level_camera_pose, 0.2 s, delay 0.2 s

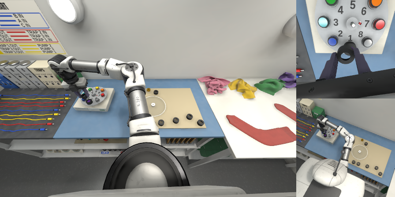R -413 474 426, 1 100 -1, 98 -1 21, 36. Base. Head -2 50. Camera 601, 0 76 64, 100 0 0
R397619357501600499598499521036 B500500500 E500500

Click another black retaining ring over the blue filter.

R388625360501600500598499521023
